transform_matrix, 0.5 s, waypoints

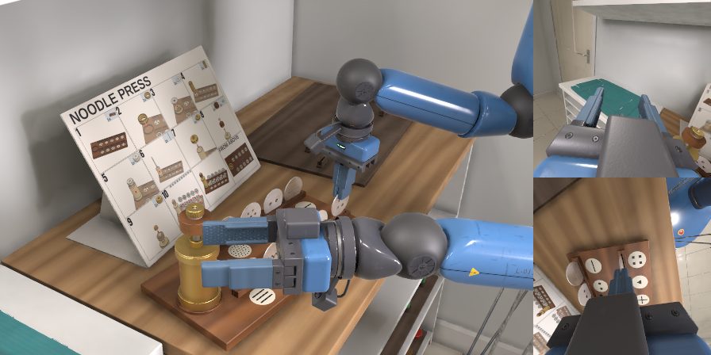R 411 -120 94, 5 -8 -100, -86 51 -9, 1. L 532 336 270, 97 25 0, 25 -97 -1, 63. Base. Camera 384 842 670, 15 -85 -50, -98 -18 1
right matrix: -0.510 -0.859 0.054 0.411 -0.859 0.505 -0.081 -0.120 0.042 -0.087 -0.995 0.094; gripper: 0.001
left matrix: 0.005 0.255 0.967 0.532 -0.005 -0.967 0.255 0.336 1.000 -0.006 -0.003 0.270; gripper: 0.063
base: 0.000 0.000 0.000

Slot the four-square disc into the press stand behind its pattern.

right matrix: -0.509 -0.859 0.053 0.412 -0.860 0.505 -0.080 -0.118 0.042 -0.087 -0.995 0.090; gripper: 0.000
left matrix: 0.005 0.253 0.967 0.532 -0.004 -0.967 0.253 0.336 1.000 -0.005 -0.004 0.269
